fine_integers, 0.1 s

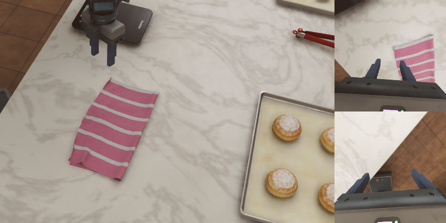R 725 -239 184, 0 0 -100, 0 -100 0, 110. L 429 365 95, 7 -4 -100, 95 32 5, 50. Camera 1259 -33 990, -51 39 -77, 51 86 10
72469,-23944,18410,31413,-9,-26,11000,42925,36517,9536,17910,24822,132,4963

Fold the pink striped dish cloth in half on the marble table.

72442,-23942,18430,31417,-11,-2,11000,40689,35815,14088,17642,24261,-281,4963
